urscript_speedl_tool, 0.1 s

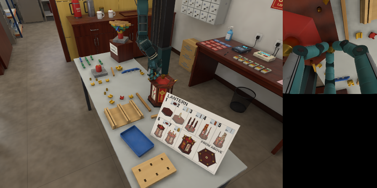R 101 677 1044, -3 100 0, -96 -3 29, 11, tips 0 -11 152, 13 7 152, -13 8 152. Base. Camera 896, 1 62 78, 100 -2 0

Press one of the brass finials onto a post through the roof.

speedl(in_tool([-0.003, 0.001, 0.025, 0.00, 0.00, 0.00]), a=5)
rq_move(237)
set_thumb([0.000, 0.000, 0.000])
set_index([0.000, 0.000, 0.000])
set_middle([0.000, 0.000, 0.000])
set_base([0.000, 0.000, 0.00])
